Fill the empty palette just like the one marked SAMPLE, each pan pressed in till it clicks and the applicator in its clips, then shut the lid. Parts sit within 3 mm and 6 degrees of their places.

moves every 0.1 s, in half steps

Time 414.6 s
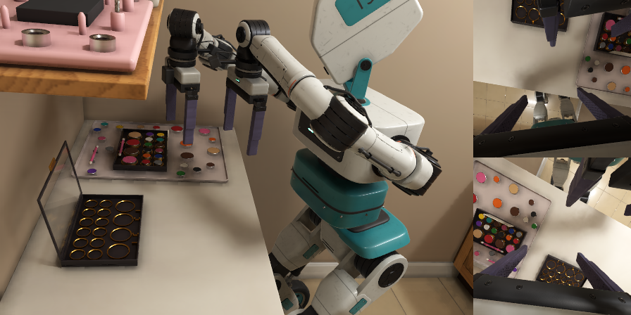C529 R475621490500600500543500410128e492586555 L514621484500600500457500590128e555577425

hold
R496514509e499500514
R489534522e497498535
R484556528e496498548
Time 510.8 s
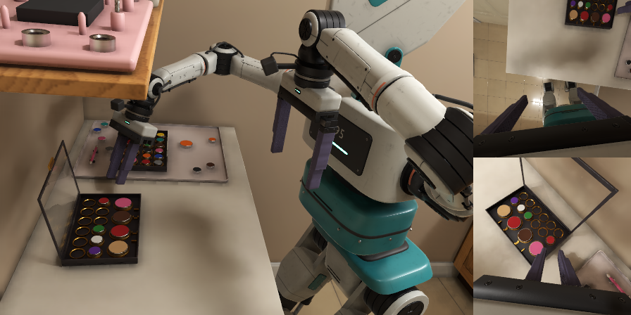C529 R436657484474592470424499565030e498591561 L538603425500600500460500592128e569553359

R559482595501502498500
R559486596
R559488596
R559490596
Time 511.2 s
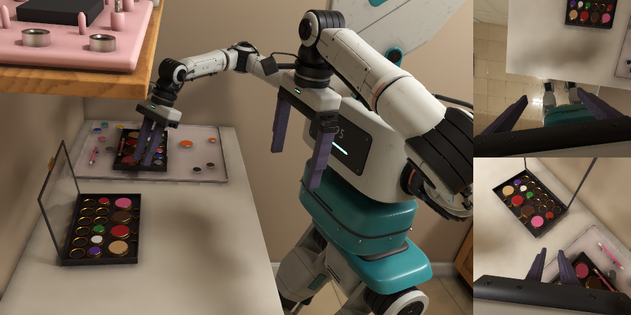C529 R449654505474592470425499566030e514593579 L538603425500600500460500592128e569554359

R561492597501502498500
R561494597
R559496596
R559498596e600530535
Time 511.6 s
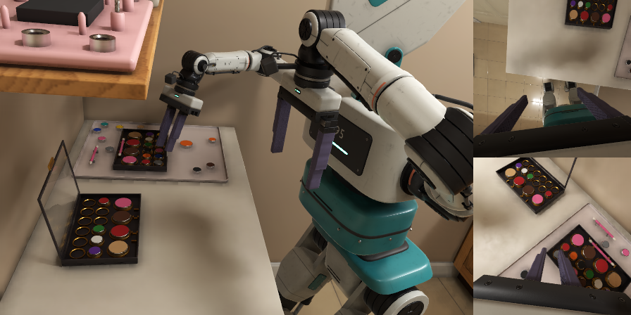C529 R462653526473592471425499567030e535598591 L538603425500600500460500592128e569554359

R561500597e601536527
R561500595499502497500
R561504597
R559506596
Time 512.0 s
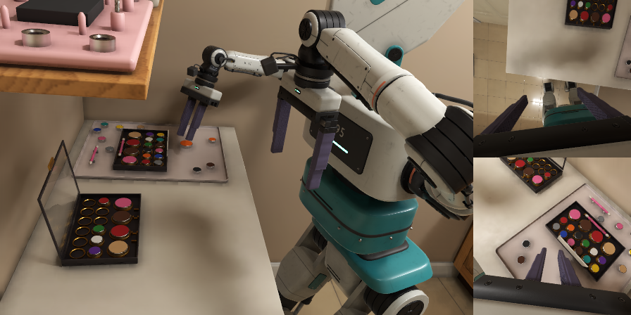C529 R475653546473592470426500567030e558605596 L538603425500600500460500592128e569553358

R559506596
R559510596e583524492
R559514596501502498500e578524488
R556518593e571518485
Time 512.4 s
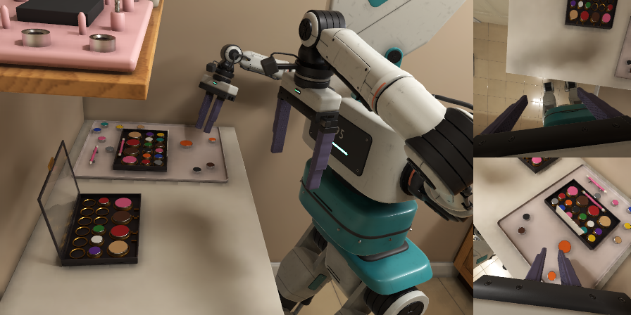C529 R488655567473592471427500568030e577610594 L538603425500600500460500592128e569554359

R547526577e555512485
R534532556
R518532531
R505528509
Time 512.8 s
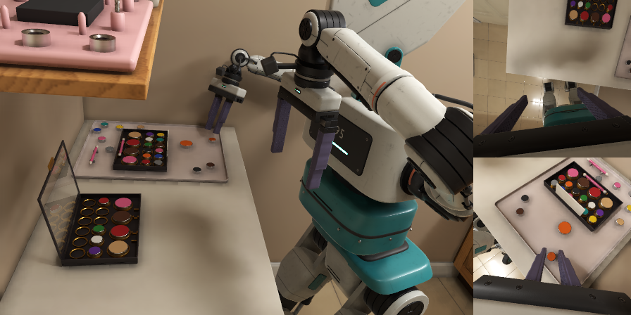C529 R495662577474592471426501568030e586612591 L538603425500600500460500592128e569553359

R500516500
hold
hold
R500516500502500501506
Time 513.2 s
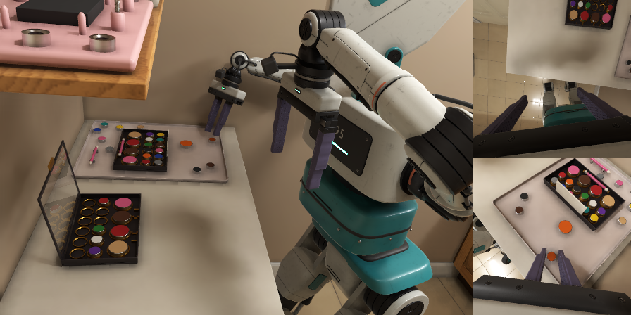C529 R494663577474592471427500568030e586612591 L538603425500600500460500592128e569553359

R500530500
R500530500e506512496
R499524502
R500514500
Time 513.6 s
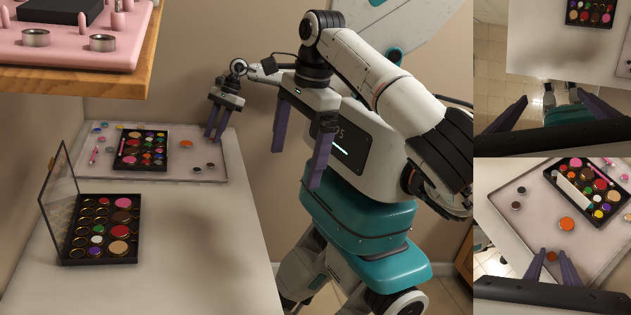C529 R495669577474592472426500568036e587614590 L538603425500600500460500592128e569553359

hold
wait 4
R500500500500500500464
hold
hold
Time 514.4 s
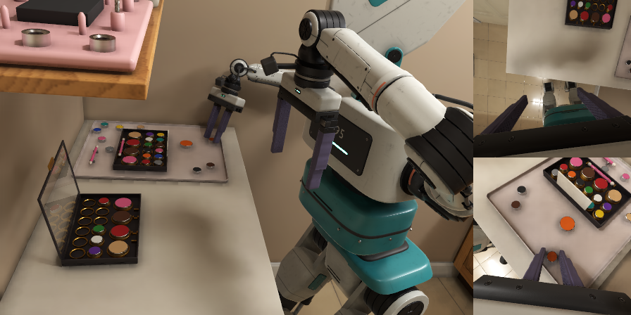C529 R495670577474592472426500568026e587614590 L538603425500600500460500592128e569553359

hold
hold
hold
R500490500
R500472500
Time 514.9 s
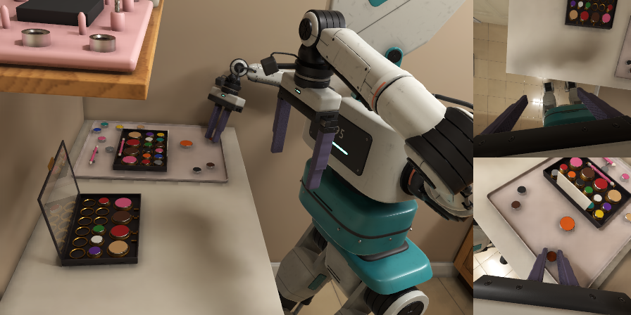C529 R495669577474592472427500568025e587614590 L538603425500600500460500592128e569553359

R494462483
R486462449500502500500e483496506
R477470422e473498509
R470480407498502499500e461492512
